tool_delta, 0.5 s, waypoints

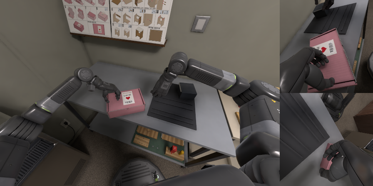R 121 403 411, -13 70 70, -25 66 -71, 30, tips 15 24 124, 21 69 126, 4 69 125, -12 70 122, -28 72 109. L -170 471 379, 1 99 -17, -89 -6 -45, 45, tips 15 -17 124, 21 -77 125, 4 -77 125, -13 -77 121, -28 -80 109. Base. Head -12 44. Camera 1381, 1 73 68, 100 -1 0

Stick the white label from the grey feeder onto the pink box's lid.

R500500500500500500501t500500500i500501499m500500499r500500500l500500500 L498499514499500498502t499501500i500500501m500499500r500499500l500500500 B500500500
